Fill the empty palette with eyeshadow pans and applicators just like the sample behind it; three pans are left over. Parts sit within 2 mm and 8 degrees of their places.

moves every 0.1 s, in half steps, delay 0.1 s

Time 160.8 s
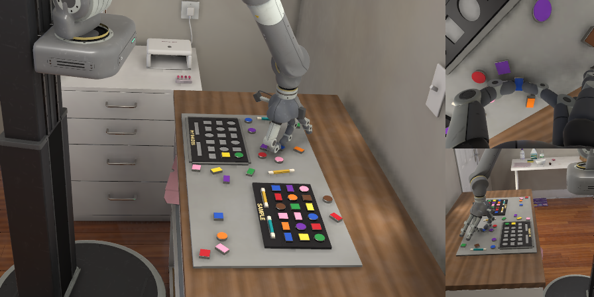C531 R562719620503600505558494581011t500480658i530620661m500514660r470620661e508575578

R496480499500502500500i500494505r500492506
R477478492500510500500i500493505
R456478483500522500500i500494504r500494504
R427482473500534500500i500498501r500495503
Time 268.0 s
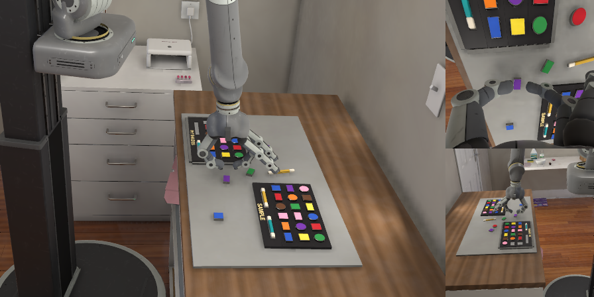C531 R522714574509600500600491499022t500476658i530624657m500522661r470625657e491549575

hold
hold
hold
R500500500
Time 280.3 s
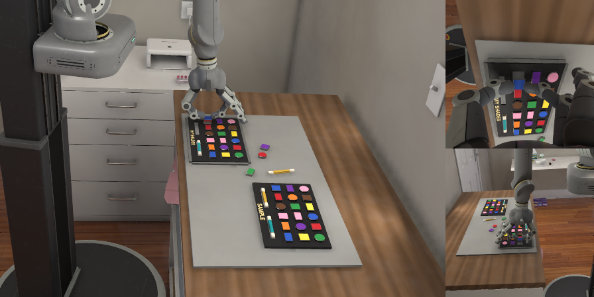C531 R507716650509600501599491510016t500478658i530608669m500517660r470609669e486550646

hold
hold
hold
R500504500
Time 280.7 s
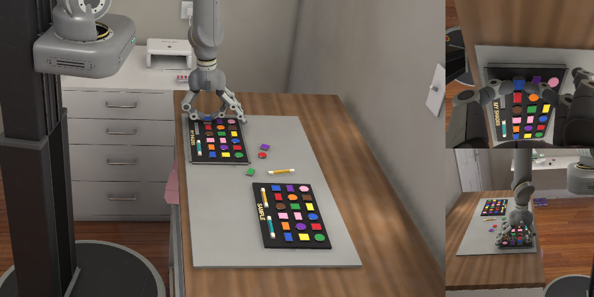C531 R507717650509600502599491510016t500478658i530608669m500517660r470609669e487550646

R500508500
R500510500
R499508499
R499504499499500499500
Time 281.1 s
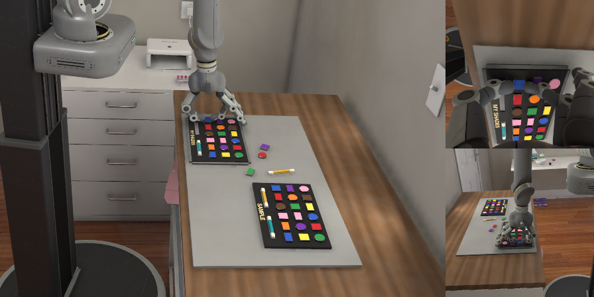C531 R507719650509600502599491510016t500478658i530608669m500517660r470609669e488552647

hold
hold
hold
Rt500501500m500498499
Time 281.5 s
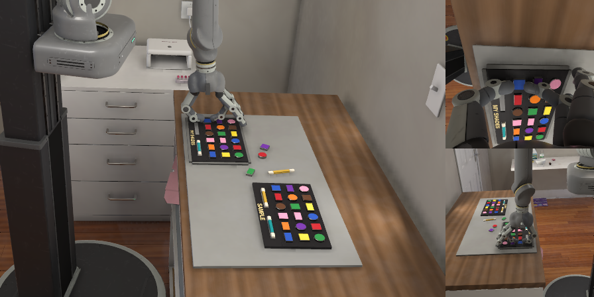C531 R507719650510600501599490510016t500478658i530608669m500517661r470609669e487552648

R500502500t500500501m500499500
R500500500t500498500m500502500
R500496500t500497500m500503500
R500488500
R503480497500498500500t500501499i500517487m500499499r500516488
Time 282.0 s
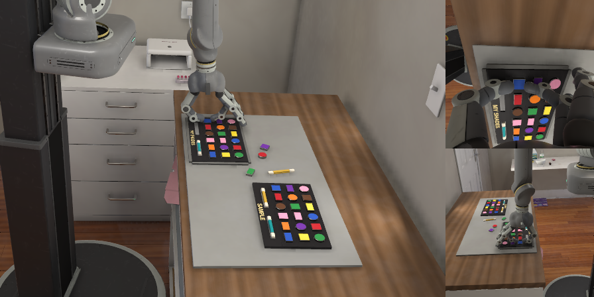C531 R507718650510600501599490510020t500476658i530608669m500519661r470609669e486551647

R514476483500488500500t500504499i500514490m500495498r500513490
R530476465500474500500t500505500i500514489m500498500r500513490
R544484448500460500500t500502499i500504497m500498499r500504497
R552492436499450501500t500502500i500503497m500501500r500503497
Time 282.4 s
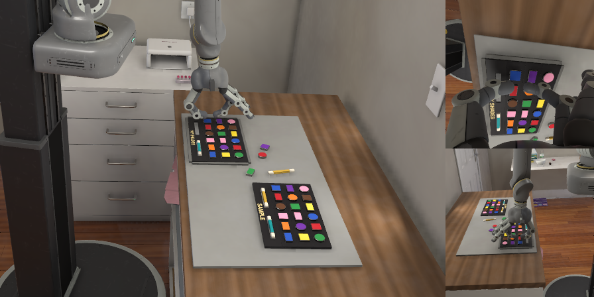C531 R510714647510599502597490520015t500478658i530621660m500517659r470621660e487547641

R557496433499448501500t500500499i500501500m500498499r500499500
R559498432501448501500t500501499i500495505m500497499r500497503
R559500429501446501500t500501501i500501499m500501501r500505496
R559500429500446500500t500501501i500501499r500505496e522516386
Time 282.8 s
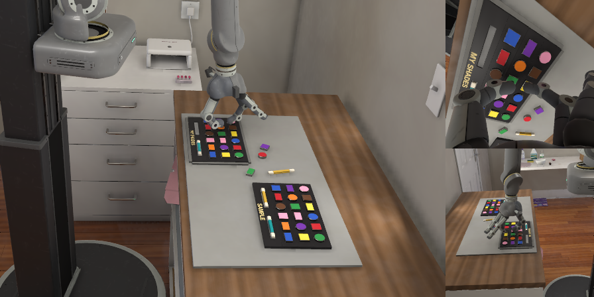C531 R524712631507600505579491560012t500480657i530622659m500515659r470620662e497549611

R559500429501446499500m500502501r500504496e514520395
R560500430500444500500
R563500424500442500500
R564500423500440500500
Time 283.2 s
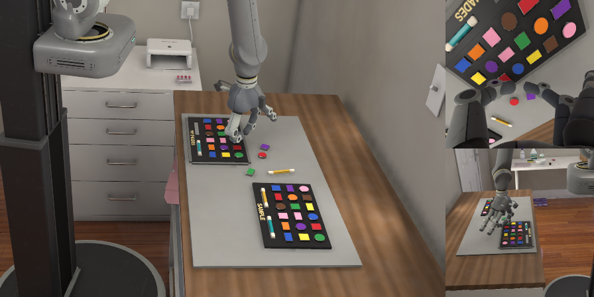C531 R537712616504600508547491588013t500481658i530624657m500517660r470624657e499554587

R565500422500440500500
R567500423500438500500
R564502426501440499500
R556506435501448499500
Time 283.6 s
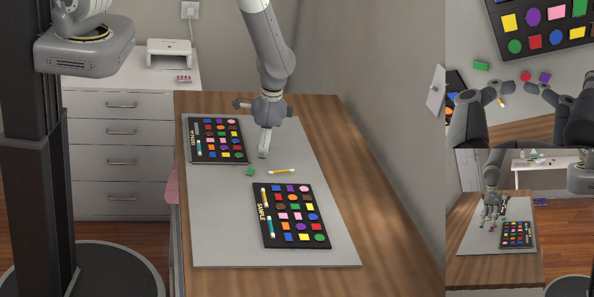C531 R550712601500600509508491599013t500481658i530624657m500517660r470625657e499562570

R545510446500458500500
R531512464500470500500
R519508477499482499500
R508502491499492499500
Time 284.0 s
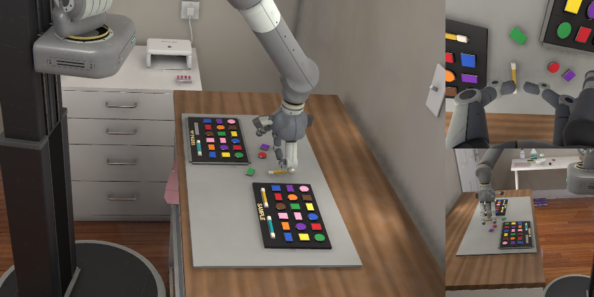C531 R560714589497599510476490596013t500481658i530624657m500517660r470625657e499572560

R501500499
hold
hold
R499514501500498500500
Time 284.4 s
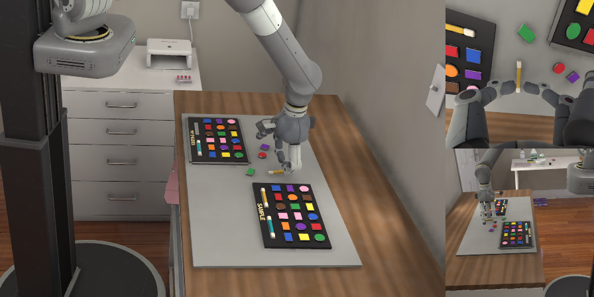C531 R561715587497600509472490596013t500481658i530624657m500517660r470625657e499573559

R499524501
R499524501
R499518499t500504500m500496500
R499510499t500505500m500495500
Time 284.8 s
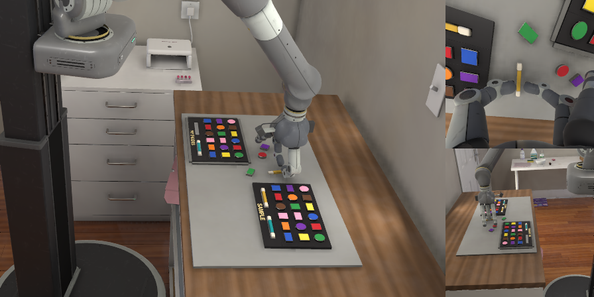C531 R561719587497600509471490595013t500481658i530624657m500517660r470625657e501577559

R500504500t500505500m500495500
Rt500504500m500495500
Rt500504500m500495500
Rt500504500m500495500
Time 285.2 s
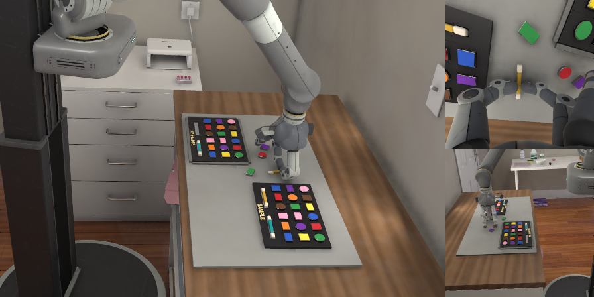C531 R561720587497600509471490595002t500486658i530624657m500511660r470625657e501577559

Rt500500499m500499499
Ri500496503m500498498r500496504
R500500500i500494505r500494505
R500496500t500502499i500493506m500497499r500493506
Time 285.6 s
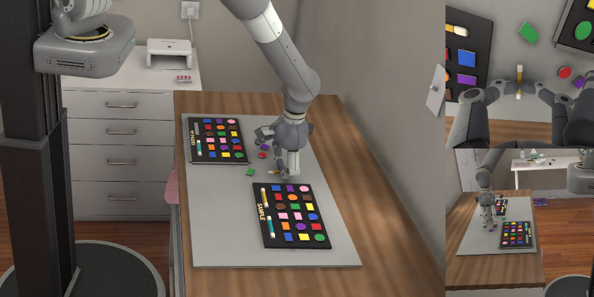C531 R561720587497600509471490595001t500486658i530622659m500510660r470624658e501577559

R500488500i500494505
R496482502500502500500r500495503
R483476512500512500500i500497502r500496503
R467476527500526500500
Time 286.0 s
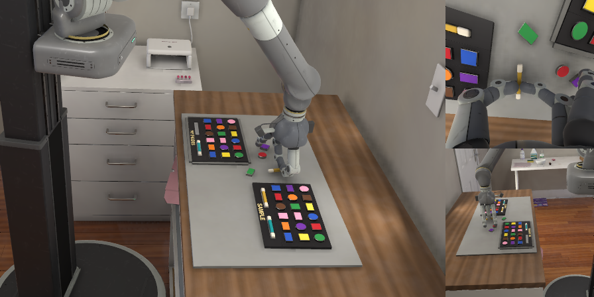C531 R560717588497600509473490596001t500486658i530616664m500510660r470616664e500573560

R446480546500544500500
R431488559500556500500
R426494565500560500500
R424498566500562500500
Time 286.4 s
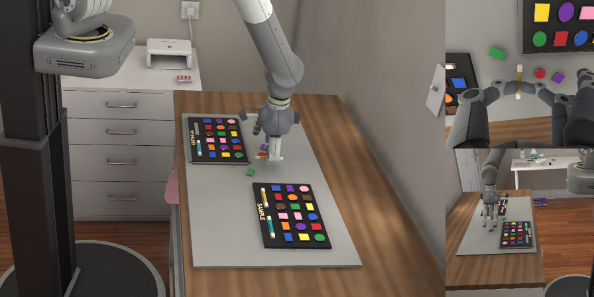C531 R548714598501600509508491599001t500486658i530614665m500510660r470614665e498560571

R426500565501562501500
R426500565501562501500
R427500563499560501500
R430500560499556501500
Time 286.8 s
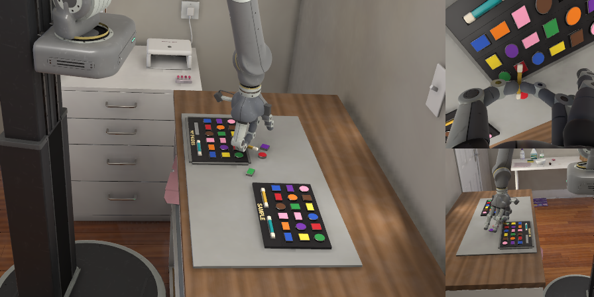C531 R531714612505600508552490585001t500486658i530614665m500510660r470614665e498551594

R431500559500556500500
R431500556500556500500
R430498560500556500500
R427500563499558501500
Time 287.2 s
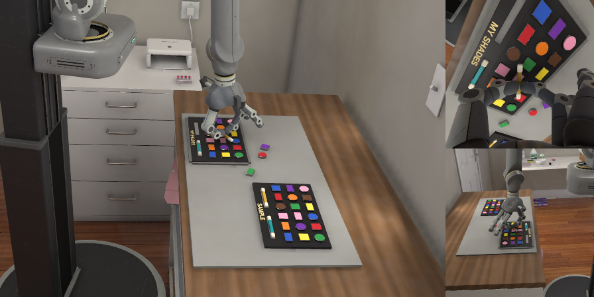C531 R516714625508600505583490555001t500486658i530614665m500510660r470614665e494547619

R432504557499556501500
R441508551500548500500
R456512538501536501500
R470516524501522501500
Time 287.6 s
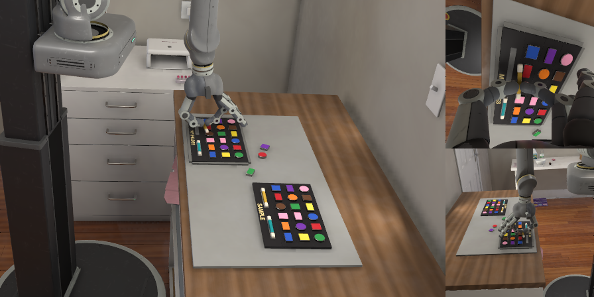C531 R502715637510600502598490518001t500486658i530614665m500510660r470614665e489547637

R485514513500510500500
R495508506500504500500
hold
hold
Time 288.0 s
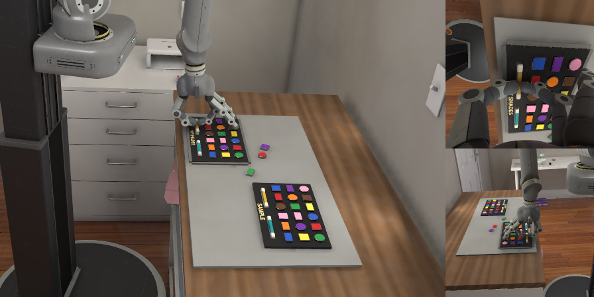C531 R499717639510600501599490510001t500486658i530614665m500510660r470614665e489549640

hold
R500504500
R500508500
R500508500
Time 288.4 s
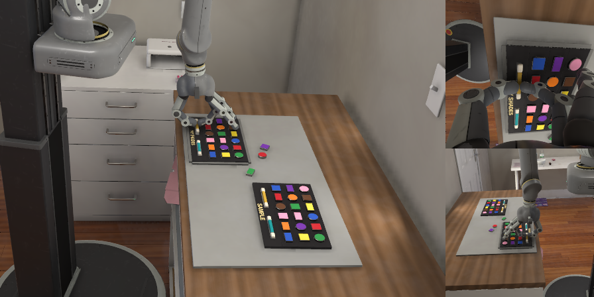C531 R499718639509600501599491510001t500486658i530614665m500510660r470614665e490550640

R500506500
R499504499
hold
hold
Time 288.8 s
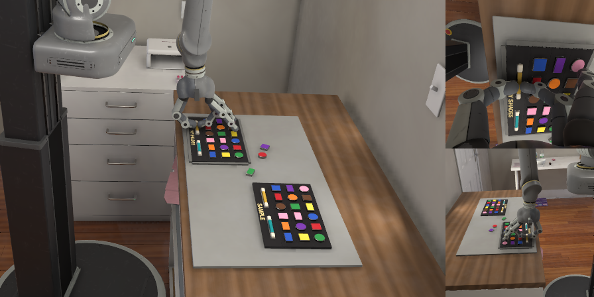C531 R499719639509600501599491510001t500486658i530614665m500510660r470614665e491551640

hold
R500500500t500501499m500498499
Rt500501500m500499500
Rt500498500m500502500
R500494500t500497500m500503500
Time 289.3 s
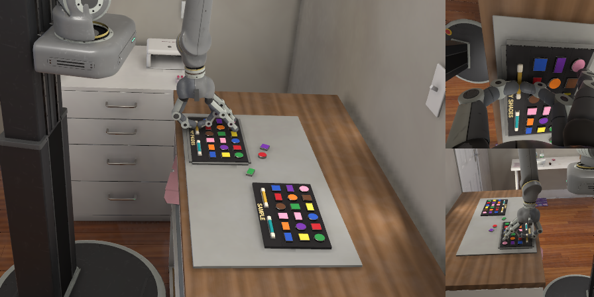C531 R499719639509600501599491510001t500486658i530614665m500510660r470614665e491551640

R500486500t500495500m500506500r500501500
R501474499t500497500i500505496m500504500r500505496
R507440493t500490500i500508494m500511500r500507494
R514406485t500483500i500508494m500518500r500507494
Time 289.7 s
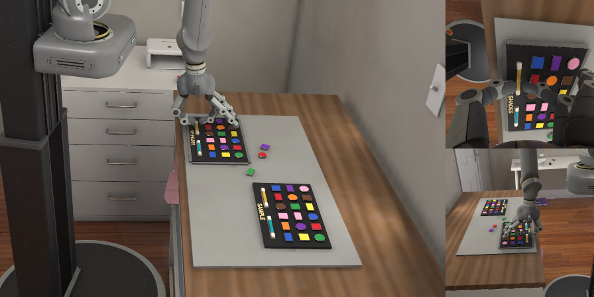C531 R499714639509600501599491510010t500482658i530616663m500515660r470617664e489548639

R519402477500500503500t500484500i500506495r500506495
R527414471r500504497
R533428468
R533440468499502504500r500501499
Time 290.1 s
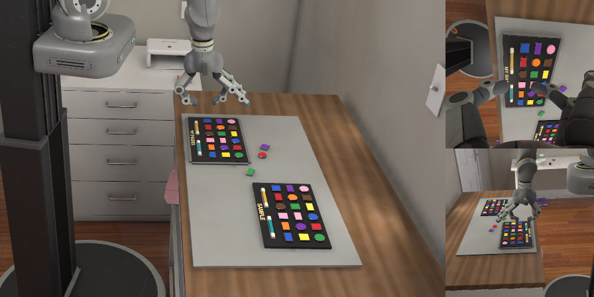C531 R504694634509600502599491511042t500467658i530624658m500532661r470624657e474531627

R530448468i500501499
R532454469
R529462472499500501500r500502498
R523470478
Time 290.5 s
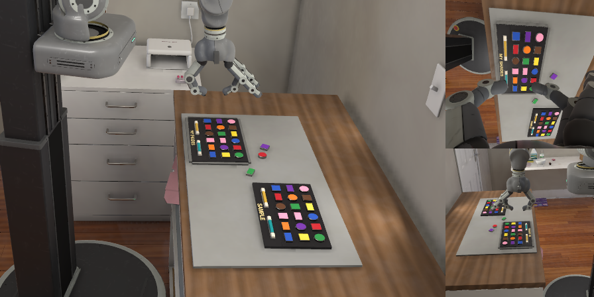C531 R511683627507600501599493510044t500465658i530625657m500533661r470622659e466525617

R517480485499500501500
R510490490
R505496494
R501498499
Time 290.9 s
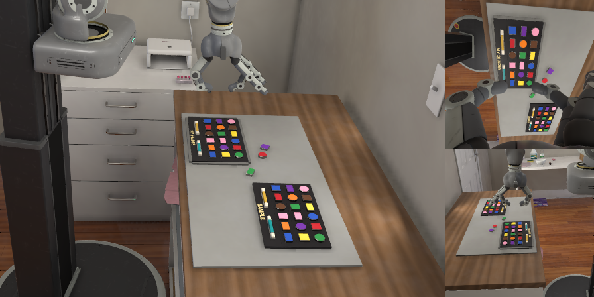C531 R514679624506600500599494510044t500465658i530625657m500533661r470622659e464523614

hold
hold
hold
hold
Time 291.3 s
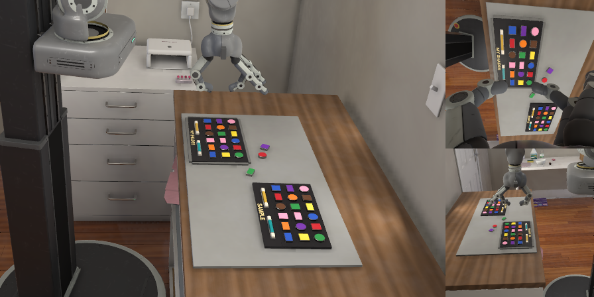C531 R514679624506600500599494510044t500465658i530625657m500533661r470622659e463523615

hold
hold
hold
hold
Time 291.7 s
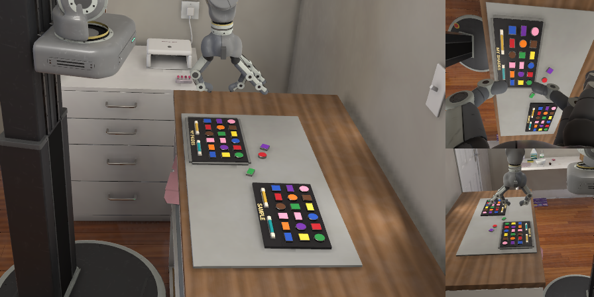C531 R514679624506600500599494510044t500465658i530625657m500533661r470622659e463523615

hold
hold
hold
hold
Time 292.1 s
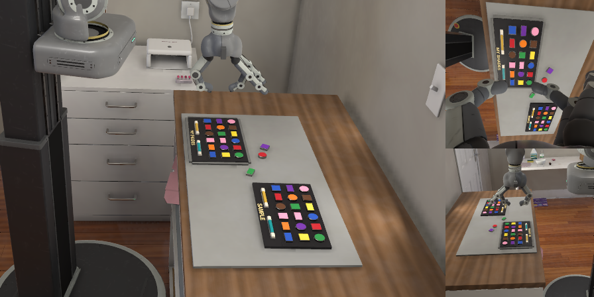C531 R514679624506600500599494510044t500465658i530625657m500533661r470622659e463523615

done
